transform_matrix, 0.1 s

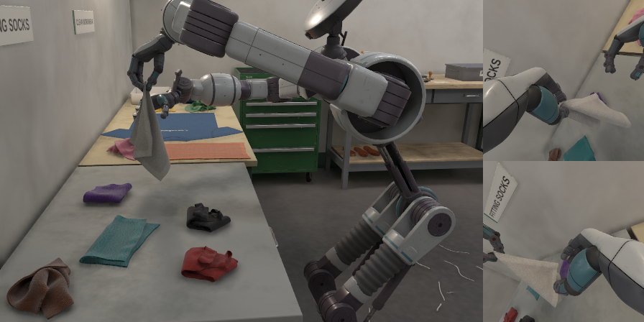R 709 -364 1041, -3 94 -33, 100 0 -10, 57, tips 21 19 153, 30 97 155, 6 97 155. L 714 -197 1178, 13 36 -93, -94 34 0, 0, tips 22 -50 152, 29 -69 154, 6 -68 152. Base. Camera 586 1332 1394, -12 -95 -30, -99 12 1
right matrix: 0.093 0.995 -0.035 0.709 0.330 0.002 0.944 -0.364 0.939 -0.100 -0.328 1.041; gripper: 0.057; thumb: 0.021 0.019 0.153; index: 0.030 0.097 0.155; middle: 0.006 0.097 0.155
left matrix: -0.315 -0.940 0.127 0.714 -0.870 0.340 0.357 -0.197 -0.379 0.002 -0.925 1.178; gripper: 0.000; thumb: 0.022 -0.050 0.152; index: 0.029 -0.069 0.154; middle: 0.006 -0.068 0.152
base: 0.000 0.000 0.000

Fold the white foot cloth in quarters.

right matrix: 0.118 0.992 -0.054 0.714 0.362 0.007 0.932 -0.359 0.925 -0.130 -0.358 1.041; gripper: 0.056; thumb: 0.022 0.019 0.153; index: 0.030 0.096 0.155; middle: 0.006 0.096 0.155
left matrix: -0.403 -0.901 0.159 0.715 -0.835 0.434 0.339 -0.197 -0.375 0.004 -0.927 1.177; thumb: 0.023 -0.059 0.149; index: 0.030 -0.063 0.152; middle: 0.006 -0.067 0.152
